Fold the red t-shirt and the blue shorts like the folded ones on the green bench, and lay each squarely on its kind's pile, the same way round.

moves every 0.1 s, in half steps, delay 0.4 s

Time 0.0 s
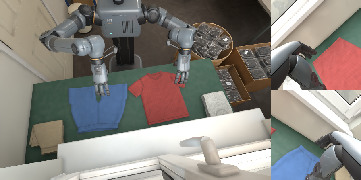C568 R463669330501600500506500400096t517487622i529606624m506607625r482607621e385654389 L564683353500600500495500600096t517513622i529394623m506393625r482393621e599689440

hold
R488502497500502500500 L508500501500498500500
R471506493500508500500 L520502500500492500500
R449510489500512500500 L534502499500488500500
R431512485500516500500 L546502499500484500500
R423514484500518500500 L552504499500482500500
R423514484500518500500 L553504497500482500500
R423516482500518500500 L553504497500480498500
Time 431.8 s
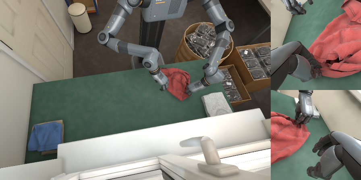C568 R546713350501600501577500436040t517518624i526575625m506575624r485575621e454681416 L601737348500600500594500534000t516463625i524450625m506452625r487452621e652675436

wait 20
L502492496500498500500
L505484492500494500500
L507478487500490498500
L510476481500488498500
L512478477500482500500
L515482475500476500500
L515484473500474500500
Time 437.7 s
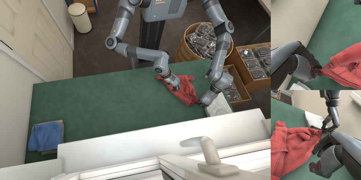C568 R568714348506600501590495456026t517527622i526569624m506571624r485571621e471682406 L611726321499600498560503580000t515463624i524449625m506453625r487452621e646670427

R557514494498484496500 L500500498502514500500
R555520493498484496500 L502500496500514498500
R551524495498484496500 L500500498500514498500
R541528496499484494500 L498500500502512498500
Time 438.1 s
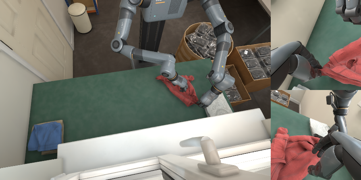C568 R580715347509600501595491469032t517522624i526571625m506571625r485571621e480682401 L611726321499600499566501575000t515463624i524449625m506453625r487452621e644669424

R530532497498488496500 L500498500502510500500
R520538498498494498500 L500498500500506500500
R514544499
R506542501 L500500500
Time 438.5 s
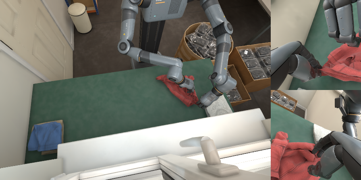C568 R592720346512599502598488481032t517522624i526571625m506571625r485571621e491681399 L611727320500600499574501567000t515463624i524449625m506452625r487452621e641667422

R502532500500500500500
R500516500
R500504500
hold
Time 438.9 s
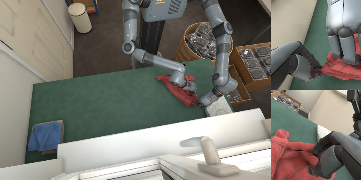C568 R596729345514599502598487486032t517522624i526571625m506571625r485571621e495683400 L611726320500600500576500565000t515463624i524449625m506452625r487452621e640667421

hold
L500498500500502500500
hold
L500500500
hold
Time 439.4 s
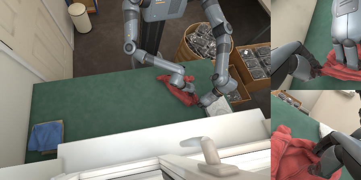C568 R596732345514599502598487486032t517522624i526571625m506571625r485571621e496684400 L611726320500600500576500565000t515463624i524449625m506452625r487452621e640667421

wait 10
R500502502t500505500i500495500m500496500r500496500
R498502502t500506500i499494500m500495500r500494500
R496504502i499494500m500495500
R496504502t500505500i499494500m500495500r500494500
R496504502t500504500i499494500m500495500r500494500
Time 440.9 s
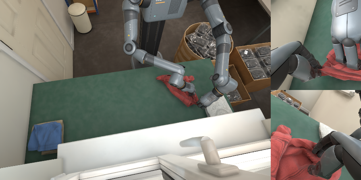C568 R596732345514599502598487486032t517522624i526571625m506571625r485571621e496684400 L611726320500600500577500564000t515463624i524449625m506452625r487452621e640667421

R496502500t500504500i499494500m500495500r501494500
R496502500t500505500i499493500m500495500r501494500
Rt500505500i499493500m500495500r501494500
R498500500t500505500i499493499m500495500r501494500
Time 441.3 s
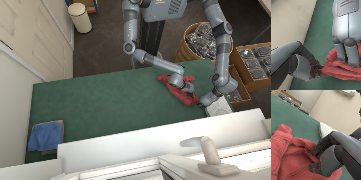C568 R596733346514599502598487486018t517529624i525563625m506564625r486564621e495684401 L611726320500600500577500564000t515463624i524449625m506452625r487452621e640667421

Rt500505500i499493499m500495500r501494500
Rt500505500i499494499m500495500r501494499
Rt500505500m500495500r501494499
Rt500506500m500494500
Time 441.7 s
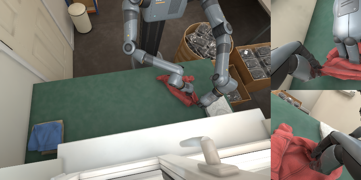C568 R595734345514599502598487486005t517535624i524555625m506558625r487557621e495684401 L611726320500600500577500564000t515463624i524449625m506452625r487452621e640667421

Rt500507500m500494500
Rt501506499m500499499
R500500500500498498500t502519493i499489496m500495497
Rt505532485i498481492m500491495
